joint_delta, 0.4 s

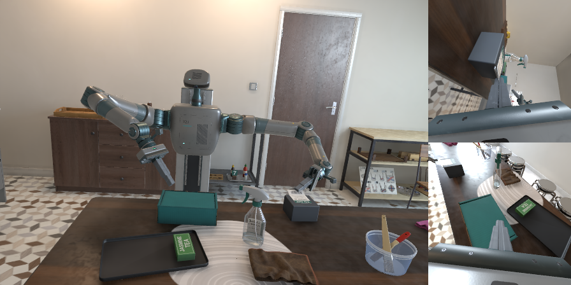R joints 117 39 -123 104 -75 26 3, 705 -91 154, 41 58 -71, 81 -58 0, 0. L joints 76 90 -100 93 5 45 -6, 574 493 88, 64 -74 -21, 33 2 94, 0. Torso joints 527. Base. Camera 1803 -10 617, -96 7 -25, 6 100 7

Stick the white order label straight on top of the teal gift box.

L526523550526419496616499 B500500500
